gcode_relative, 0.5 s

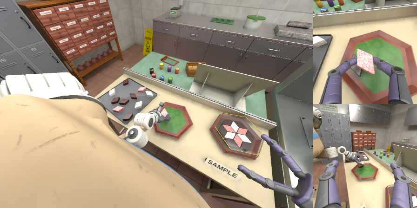R 326 -110 299, 17 98 -7, 98 -17 -2, 126, tips 0 -74 146, 0 74 147. L 357 265 73, 73 11 -68, 15 -99 -1, 35, tips 0 27 146, 0 -25 147. Base. Head 44 52. Camera 67 51 631, 44 43 -79, 69 -72 0

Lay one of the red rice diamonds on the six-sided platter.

T1 G91 G1 X0.0 Y-0.4 Z0.0
T2 G91 G1 X-8.7 Y-52.7 Z-1.0 A-0.1 B0.0 C-10.7 S20.4
T2 M100 (index) 0.0 -1.0 -0.2
